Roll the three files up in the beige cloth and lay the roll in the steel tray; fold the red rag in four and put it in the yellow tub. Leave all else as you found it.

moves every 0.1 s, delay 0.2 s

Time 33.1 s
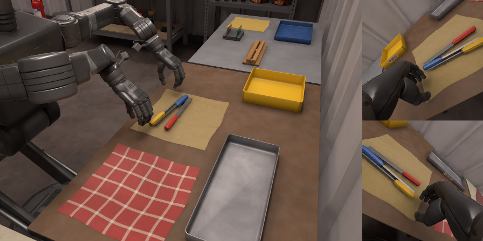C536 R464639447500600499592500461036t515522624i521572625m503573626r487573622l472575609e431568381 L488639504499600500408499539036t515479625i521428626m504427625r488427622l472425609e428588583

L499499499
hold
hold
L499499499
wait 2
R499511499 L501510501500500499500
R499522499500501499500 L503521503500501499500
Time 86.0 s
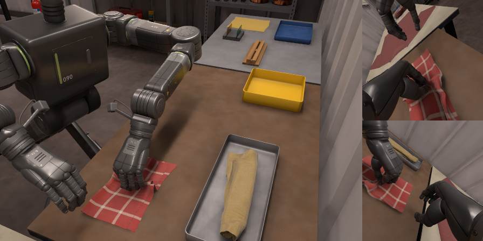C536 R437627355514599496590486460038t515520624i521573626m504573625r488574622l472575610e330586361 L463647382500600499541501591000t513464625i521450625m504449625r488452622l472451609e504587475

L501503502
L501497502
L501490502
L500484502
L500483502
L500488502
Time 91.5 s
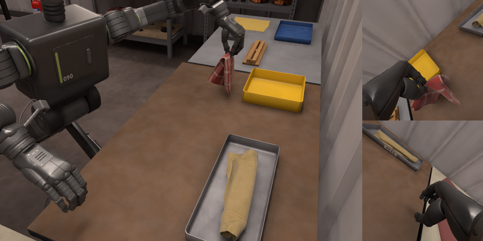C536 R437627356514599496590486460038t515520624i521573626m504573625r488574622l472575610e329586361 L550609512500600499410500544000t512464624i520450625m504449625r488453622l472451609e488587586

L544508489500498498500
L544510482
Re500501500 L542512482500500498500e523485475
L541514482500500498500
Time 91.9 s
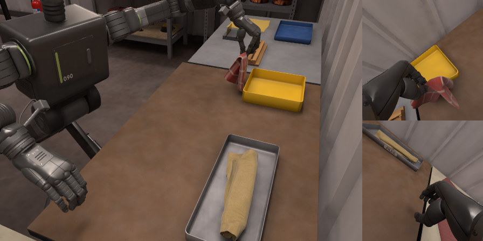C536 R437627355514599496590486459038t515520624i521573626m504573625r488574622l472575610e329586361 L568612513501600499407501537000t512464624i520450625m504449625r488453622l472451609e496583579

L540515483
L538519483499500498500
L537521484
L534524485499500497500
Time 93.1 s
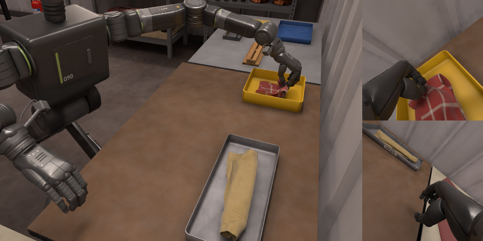C536 R437627355513599496590486459038t515520624i521573626m504573625r488574622l472575610e329586361 L605640498506600498407506537000t512464624i520450625m504449625r488453622l472451609e514583550

L500502500t504494497i501496499m500494499r499487501l499489501
Lt503507500i500487501m500487500r500485500l500482501
Lt503510500i499485500m500488500l501487499
Lt502512501i499487499m500491500r501492499
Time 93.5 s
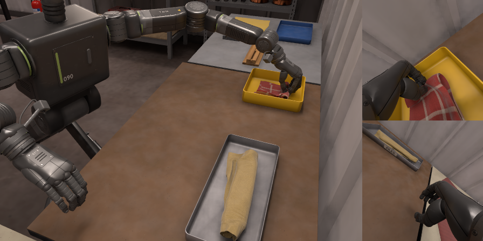C536 R437627355514599496590486460038t515520624i521573626m504573625r488574622l472575610e329586361 L606645498506600497407507537000t513462624i522449626m504446625r487448622l471446610e514586547

Lt500505500i500495499m500497500l501497499
Lt500501500i500499500
hold
Lt500496500i500499500r500504500l500503500
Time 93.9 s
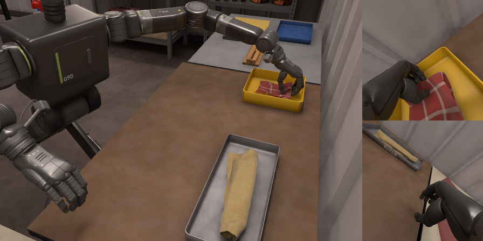C536 R437627355513599496590486460038t515520624i521573626m504573625r488574622l472575610e329586361 L607645498506600497407507537024t516473624i521433625m504434625r488435621l472433609e514586547

Lt500491499i500502500m500501500
Lt500489498i500503499m500502499
Ll500502500
Lt500498500m500502500r500502500l500502500
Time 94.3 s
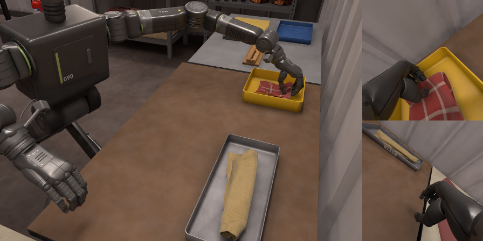C536 R437627355514599496590486460038t515520624i521573626m504573625r488574622l472575610e329586361 L606645498506600497407507537015t515465623i521435625m504435625r488438621l472435609e514586548

Lt500502501i500499501m500501501
Lt500504501l500501500
Lr500501500l500502500
Li500501500r500502500
L499491500t500501501
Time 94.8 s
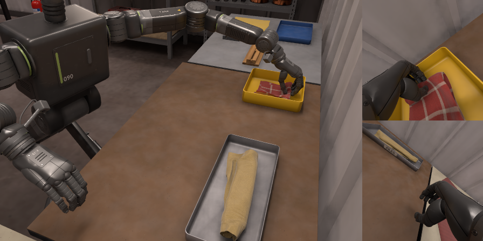C536 R437627355514599496590486460038t515520624i521573626m504573625r488574622l472575610e329586361 L606645498506600497407507537013t515464623i521435625m504437625r488440621l472437609e514586548

L499477500t500501501
L494464499i500499500
L485457497t500506500m500498500r500493500l500493500
L472460493t500508500i500496500m500495500r500491500l500491500e489481522
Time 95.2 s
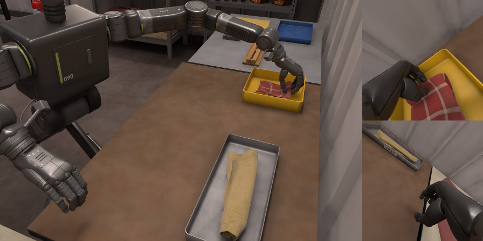C536 R437627355513599496590486460038t515520624i521573626m504573625r488574622l472575610e329586361 L606640497506600497407507537015t515466624i521436625m504437625r488441621l472439609e514583549

L458471490t500513500i500491500m500490500r500488500l500490500
L450483487t500513500i500489500m500489500r500487500l500488500
L447487486t500509500m500492500l500490500
L447487486
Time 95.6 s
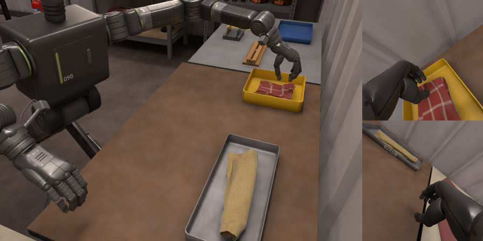C536 R437627355514599496590486460038t515520624i521573626m504573625r488574622l472575610e329586361 L594626495507600497407507537032t515477624i521429625m504429625r488430621l472429609e509578559

L446487486
L446487486
L447487486
L453488487e493495507
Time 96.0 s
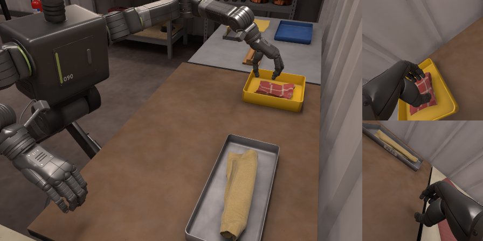C536 R437627355514599496590486460038t515520624i521573626m504573625r488574622l472575610e329586361 L575622490507600497407508537044t515483624i521424625m504424625r488423621l472421609e505578566

L460490489
L474493493
L488497497
hold
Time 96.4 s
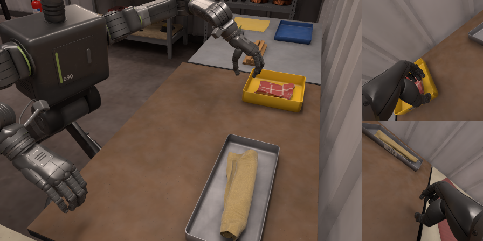C536 R437627355514599496590486460038t515520624i521573626m504573625r488574622l472575610e329586361 L555617485507600497407508537044t515483624i521424625m504423625r488423621l472420609e502577570

L500500500
hold
hold
hold
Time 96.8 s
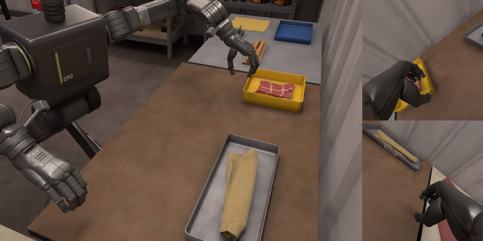C536 R437627355514599496590486460038t515520624i521573626m504573625r488574622l472575610e329586361 L553617484507600497407507537044t515483624i521424625m504423625r488423621l472420609e502577570

hold
hold
L500499500
hold
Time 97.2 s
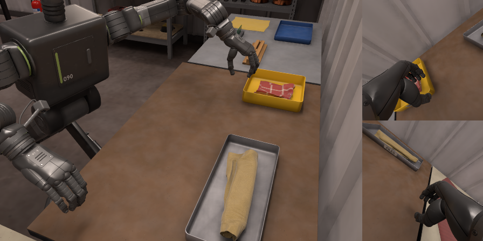C536 R437627355514599496590486460038t515520624i521573626m504573625r488574622l472575610e329586361 L553617484506600497407507537044t515483624i521424625m504423625r488423621l472420609e502577570

hold
hold
hold
hold
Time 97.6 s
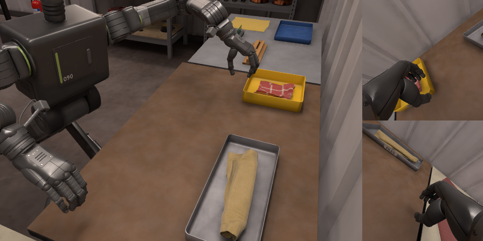C536 R437627355514599496590486460038t515520624i521573626m504573625r488574622l472575610e329586361 L553617484506600497407507537044t515483624i521424625m504423625r488423621l472420609e502577570

done
